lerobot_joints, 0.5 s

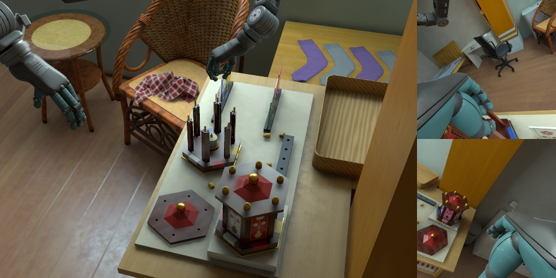R joints 26 68 -10 116 78 -77 1, 501 -345 487, 1 -1 -100, 87 50 0, 96, tips 15 -12 123, 21 106 124, 4 106 125, -13 107 122. L joints 61 73 -94 116 117 -53 -87, 325 215 247, -4 -12 -99, 33 94 -13, 17, tips 15 -31 124, 24 -63 126, 7 -63 125, -10 -40 66. Torso joints 550. Base. Camera 1364 -538 1165, -61 41 -68, 57 82 -1
{"right_j1.pos": 26.4, "right_j2.pos": 67.8, "right_j3.pos": -9.9, "right_j4.pos": 115.9, "right_j5.pos": 78.0, "right_j6.pos": -77.2, "right_j7.pos": 0.6, "right_grip.pos": 100, "right_thumb_x.pos": 15.0, "right_thumb_y.pos": -12.1, "right_thumb_z.pos": 123.1, "right_index_x.pos": 21.1, "right_index_y.pos": 105.7, "right_index_z.pos": 124.2, "right_middle_x.pos": 4.0, "right_middle_y.pos": 106.3, "right_middle_z.pos": 125.3, "right_ring_x.pos": -12.5, "right_ring_y.pos": 106.7, "right_ring_z.pos": 121.6, "left_j1.pos": 61.0, "left_j2.pos": 72.6, "left_j3.pos": -93.8, "left_j4.pos": 115.8, "left_j5.pos": 116.6, "left_j6.pos": -53.0, "left_j7.pos": -87.2, "left_grip.pos": 18, "left_thumb_x.pos": 14.6, "left_thumb_y.pos": -30.8, "left_thumb_z.pos": 124.1, "left_index_x.pos": 23.8, "left_index_y.pos": -63.4, "left_index_z.pos": 125.6, "left_middle_x.pos": 6.6, "left_middle_y.pos": -62.9, "left_middle_z.pos": 124.9, "left_ring_x.pos": -9.8, "left_ring_y.pos": -40.4, "left_ring_z.pos": 66.1, "t1.pos": 549.7, "forward.pos": 0.0, "left.pos": 0.0, "turn_left.pos": 0.0}

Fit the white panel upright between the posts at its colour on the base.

{"right_j1.pos": 26.2, "right_j2.pos": 67.8, "right_j3.pos": -9.9, "right_j4.pos": 115.9, "right_j5.pos": 77.9, "right_j6.pos": -77.1, "right_j7.pos": 0.5, "right_grip.pos": 100, "right_thumb_x.pos": 14.9, "right_thumb_y.pos": -12.0, "right_thumb_z.pos": 123.1, "right_index_x.pos": 21.1, "right_index_y.pos": 105.6, "right_index_z.pos": 124.3, "right_middle_x.pos": 3.9, "right_middle_y.pos": 106.3, "right_middle_z.pos": 125.3, "right_ring_x.pos": -12.6, "right_ring_y.pos": 106.7, "right_ring_z.pos": 121.6, "left_j1.pos": 57.1, "left_j2.pos": 66.8, "left_j3.pos": -100.1, "left_j4.pos": 107.4, "left_j5.pos": 111.9, "left_j6.pos": -65.9, "left_j7.pos": -113.8, "left_grip.pos": 18, "left_thumb_x.pos": 14.6, "left_thumb_y.pos": -31.6, "left_thumb_z.pos": 124.0, "left_index_x.pos": 23.8, "left_index_y.pos": -63.9, "left_index_z.pos": 125.6, "left_middle_x.pos": 6.6, "left_middle_y.pos": -63.0, "left_middle_z.pos": 124.9, "left_ring_x.pos": -9.8, "left_ring_y.pos": -40.4, "left_ring_z.pos": 66.2, "t1.pos": 550.8, "forward.pos": 0.1, "left.pos": 0.0, "turn_left.pos": 0.0}
